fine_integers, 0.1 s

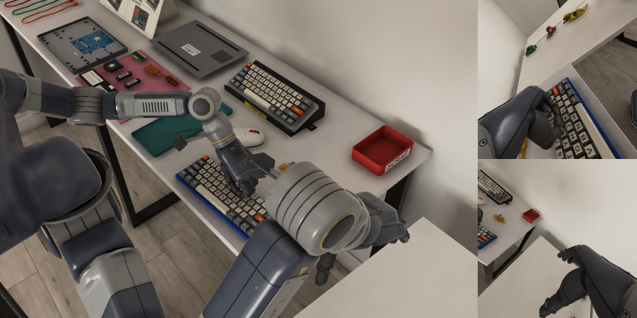R 334 -489 366, 0 0 -100, 100 0 0, 96, tips 15 -12 123, 21 106 124, 4 106 125, -13 107 122, -28 104 102. L 465 -92 47, 0 0 -100, -1 100 0, 0, tips 18 -39 107, 19 -52 108, 6 -44 74, -10 -40 66, -21 -39 59. Base. Camera -2 -676 920, 44 55 -71, 74 -67 -5
33378,-48937,36606,-22191,-22196,-4,9600,1494,-1202,12307,2112,10563,12425,394,10632,12533,-1255,10667,12163,-2815,10435,10223,46505,-9218,4712,-82,31399,-22,0,1768,-3950,10702,1905,-5192,10804,636,-4384,7426,-963,-4028,6609,-2135,-3887,5947,0,0,0

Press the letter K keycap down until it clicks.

33386,-48942,36600,-22185,-22190,5,9600,1492,-1200,12307,2112,10562,12425,393,10631,12533,-1256,10666,12164,-2815,10434,10224,46209,-9232,3894,-82,31398,-23,0,1767,-4098,10549,1955,-4892,10654,632,-4387,7335,-965,-4027,6503,-2125,-3939,5843,2,-1,0
